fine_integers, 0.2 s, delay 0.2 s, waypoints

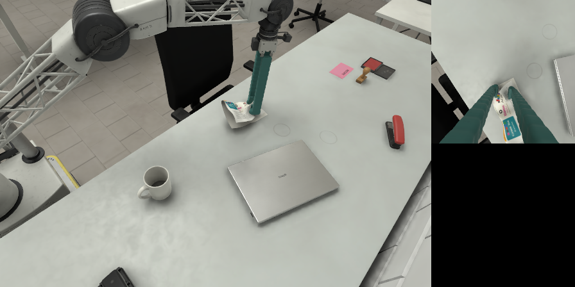R 511 1006 778, 3 -3 -100, 77 -64 5, 39. Camera 943 306 1535, -41 45 -79, 70 71 4
51057,100645,77834,28034,13169,258,3935

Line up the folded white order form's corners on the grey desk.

51122,100618,77466,28416,13353,-23,3753
